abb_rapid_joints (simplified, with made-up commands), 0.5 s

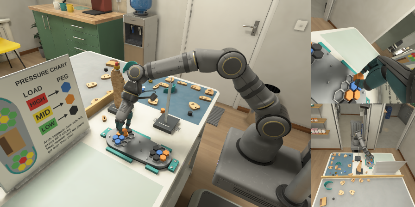R joints -6 41 15 72 30 59 -84, 528 240 91, 0 0 -100, 4 100 0, 9, tips 13 24 104, 13 53 105, 6 38 53. Torso joints 514. Base. Camera 203 664 596, 35 -74 -58, -88 -47 7
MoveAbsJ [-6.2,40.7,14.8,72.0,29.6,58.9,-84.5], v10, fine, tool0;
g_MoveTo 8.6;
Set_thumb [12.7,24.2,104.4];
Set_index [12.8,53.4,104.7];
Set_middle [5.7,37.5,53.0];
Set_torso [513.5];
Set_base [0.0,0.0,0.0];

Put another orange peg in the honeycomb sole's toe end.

MoveAbsJ [-6.7,43.8,15.5,72.4,29.4,56.5,-86.9], v60, fine, tool0;
g_MoveTo 0.0;
Set_thumb [13.7,34.2,102.0];
Set_index [14.2,43.9,101.9];
Set_middle [5.7,37.5,52.9];
Set_base [0.0,0.1,0.0];
